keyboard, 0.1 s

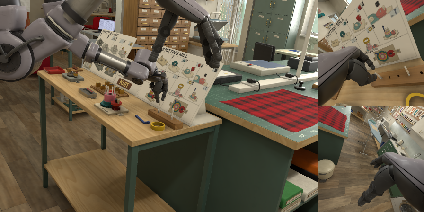R 58 107 596, 1 100 0, 99 -1 11, 96, tips 15 -12 123, 26 105 124, 5 106 125, -16 106 122, -40 102 103. L 42 406 1238, 6 99 11, -49 13 -86, 5, tips 15 -32 124, 22 -61 126, 5 -43 74, -11 -40 66, -27 -37 59. Base. Camera 496, 3 33 94, 100 -9 0

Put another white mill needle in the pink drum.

L> f4
